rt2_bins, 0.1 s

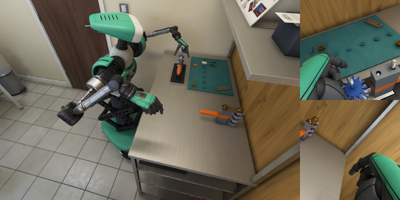R 414 -404 253, 31 1 -95, 95 0 31, 39, tips 15 10 125, 16 84 126, 7 44 74, -10 40 66, -21 39 59. L 438 379 126, 0 -40 -92, -100 -6 3, 72, tips 15 13 123, 15 -105 124, 7 -43 74, -10 -40 65, -22 -39 60. Base. Camera 542 -860 815, -21 67 -71, 96 30 -1

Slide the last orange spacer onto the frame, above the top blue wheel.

0 128 128 128 128 128 128 150 128 128 128 128 128 128 128 128 128 128 128 128 128 128 128 131 130 140 129 128 127 64 128 128 128 128 128 128 128 128 128 128 128 129 128 128 128 128 128 128
